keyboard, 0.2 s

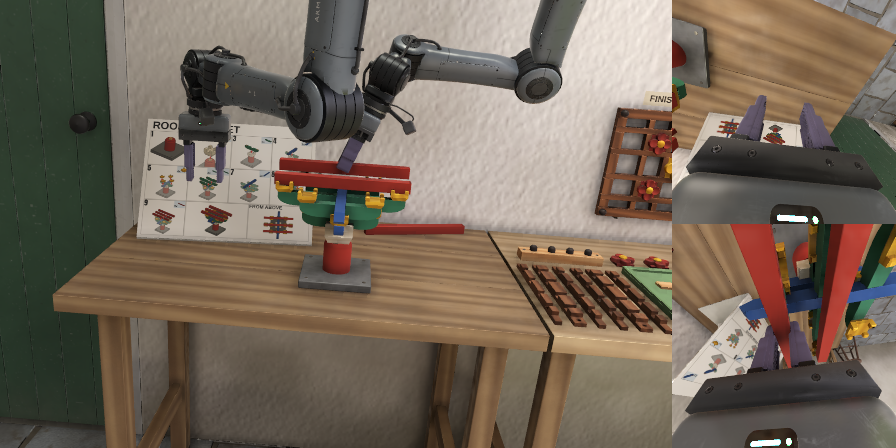R 37 272 1224, -37 93 2, -4 0 -100, 19. L -245 296 1144, 0 100 0, -100 0 -5, 49. Base. Camera 508, 2 32 95, 100 -7 0

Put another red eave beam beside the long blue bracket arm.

R> f2 x19
